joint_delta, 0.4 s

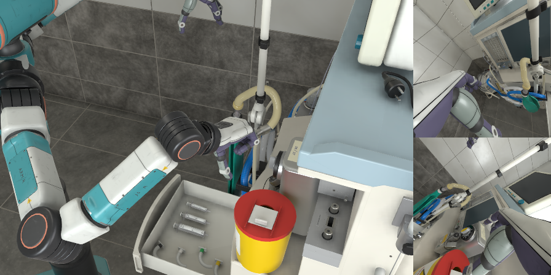R joints -13 77 47 103 94 -68 -32, 453 -502 523, 41 -11 -90, 80 52 30, 65, tips 15 -10 122, 16 103 119, 6 37 87, -9 32 79, -19 33 71. L joints 112 10 -76 82 73 -99 69, 534 -73 607, 0 0 -100, -100 0 0, 93, tips 15 10 122, 21 -103 119, 4 -105 123, -13 -106 119, -28 -101 98. Torso joints 548. Camera 106 -1135 1225, 28 68 -67, 92 -39 0

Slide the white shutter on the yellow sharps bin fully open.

R368414590487474599304501t500500500i500500500m500500501r500500500l500500501
